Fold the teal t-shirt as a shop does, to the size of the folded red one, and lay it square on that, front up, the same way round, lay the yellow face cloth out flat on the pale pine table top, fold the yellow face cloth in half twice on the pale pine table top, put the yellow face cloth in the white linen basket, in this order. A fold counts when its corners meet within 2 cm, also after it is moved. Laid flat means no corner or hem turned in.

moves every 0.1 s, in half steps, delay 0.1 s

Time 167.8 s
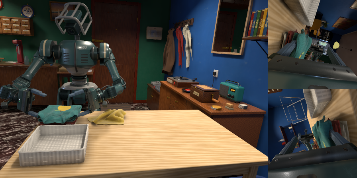C514 R392583458595524481477597505109e314575538 L426580461418524448480403487107e477574565

R520500498 L487500493
R520500498 L485500494
R521500500 L485498494
R519498501 L485498494
R518498499 L488500495
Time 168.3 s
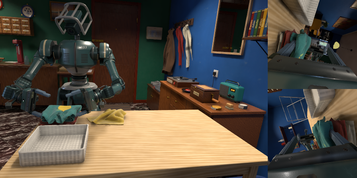C514 R397583458595524481476597505109e317575537 L423580459418524448480403487107e475574563

R518500499 L488502495
R516502500 L489500497
R513502499 L489500497
R512500500 L492500498
R509500500 L494500497
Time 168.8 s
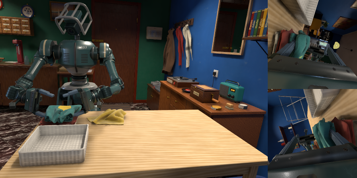C514 R402583457595524481477597505109e320575536 L419580458418524448480403487107e473574561

hold
R503500501 L497500499
hold
hold
hold
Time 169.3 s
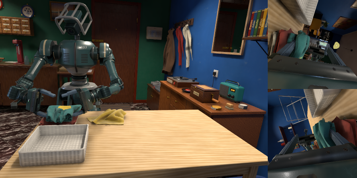C514 R403583458595524481476597505109e320575536 L418580458418524448480403487107e472573561

R499502498 L500502500
R497502499 L503504501
R496504500 L504506503500502500500
R493506499 L506506503500502500503
R490508499 L508506502
R490506499 L509506504
